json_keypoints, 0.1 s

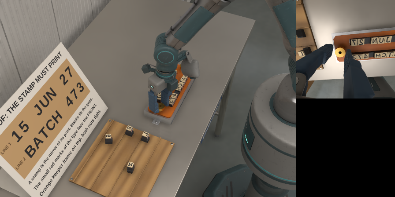R 478 3 61, 0 1 -100, -66 -75 -1, 36. Base. Camera 446 913 1129, 6 -65 -76, -100 -10 0
{"arm": {"points": [477.4, 1.9, 180.6, 496.2, 23.7, 60.8, 459.3, -18.4, 60.4]}, "base": [0.0, 0.0, 0.000]}

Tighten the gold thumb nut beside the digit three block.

{"arm": {"points": [481.6, 1.2, 179.4, 493.5, 24.2, 59.4, 470.2, -22.3, 59.4]}, "base": [0.2, 0.1, 0.000]}
